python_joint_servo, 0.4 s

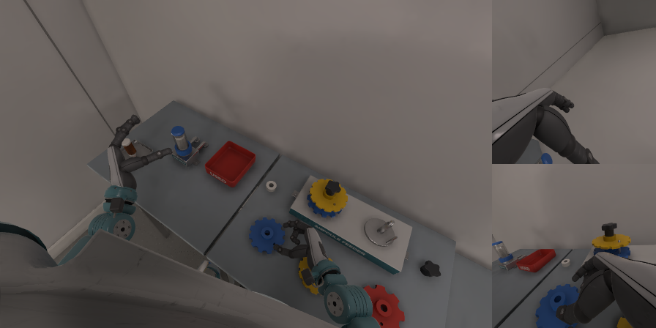R joints -14 11 -29 96 29 -18 36, 327 5 912, 10 80 -59, 99 -12 0, 35, tips 15 13 124, 15 81 125, 6 44 74. L joints -34 16 11 113 44 28 56, 364 375 1142, 92 -36 13, -31 -90 -29, 96, tips 15 12 123, 21 -106 124, 4 -106 125. Torso joints 496. Base. Head 21 54. Camera 90 26 1544, 55 21 -81, 35 -94 0
right.servo_j([-0.244, 0.184, -0.511, 1.684, 0.501, -0.320, 0.625])
right.gripper.move(0.035)
right.move_thumb(0.015, 0.013, 0.124)
right.move_index(0.015, 0.081, 0.125)
right.move_middle(0.006, 0.044, 0.074)
left.servo_j([-0.585, 0.272, 0.196, 1.978, 0.761, 0.494, 0.976])
left.gripper.move(0.096)
left.move_thumb(0.015, 0.012, 0.123)
left.move_index(0.021, -0.106, 0.124)
left.move_middle(0.004, -0.106, 0.125)
torso.move(0.496)
base.move(0.000, 0.000, 0.000)
head.move(0.359, 0.937)

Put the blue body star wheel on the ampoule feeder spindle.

right.servo_j([-0.173, 0.115, -0.565, 1.494, 0.503, -0.216, 0.599])
right.gripper.move(0.030)
right.move_thumb(0.015, 0.015, 0.124)
right.move_index(0.016, 0.078, 0.125)
right.move_middle(0.006, 0.044, 0.075)
